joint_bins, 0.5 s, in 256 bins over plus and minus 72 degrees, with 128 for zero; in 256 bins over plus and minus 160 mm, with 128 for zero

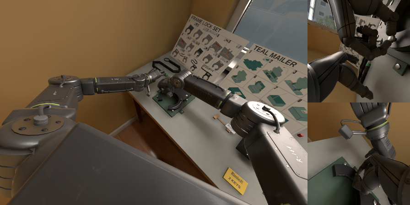R joints 69 2 -91 66 70 -42 -8, 534 150 818, 8 -3 -100, 31 95 0, 1, tips 15 29 90, 15 47 92, 5 38 54, -9 35 48, -18 34 44. L joints 48 53 -76 97 -15 -30 58, 613 223 836, 61 15 -78, -70 57 -43, 81, tips 13 11 103, 20 -89 104, 6 -90 106, -9 -33 55, -18 -33 50. Torso joints 711. Base. Camera 118 30 1368, 49 22 -84, 40 -91 0

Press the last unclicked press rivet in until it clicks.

128 128 128 128 128 128 128 0 127 128 128 128 128 127 128 128 128 128 128 128 128 128 128 128 128 128 128 128 128 128 255 128 128 128 128 128 128 128 128 128 128 128 128 128 128 128 128 128 128 128
